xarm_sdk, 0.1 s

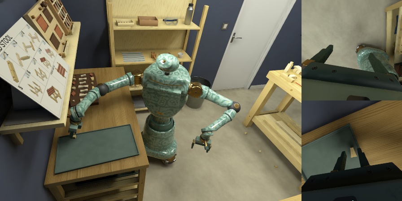R 669 -504 917, 13 -32 -94, -93 -38 0, 35. L 348 383 701, 0 0 -100, 0 -100 0, 110. Base. Camera 1269 128 1869, -75 -15 -64, -26 96 8
right.set_servo_cartesian([669.0, -504.3, 916.8, 179.8, -20.1, -67.6])
right.set_gripper_position(268)
left.set_servo_cartesian([347.8, 382.7, 701.2, -180.0, 0.1, 0.1])
left.set_gripper_position(850)
base.move(0.0, 0.0, 0.0)

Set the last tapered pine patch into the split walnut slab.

right.set_servo_cartesian([668.6, -504.4, 914.0, 179.8, -20.1, -67.7])
left.set_servo_cartesian([347.8, 382.8, 701.1, -180.0, 0.0, 0.1])
base.move(-0.1, 0.0, 0.0)
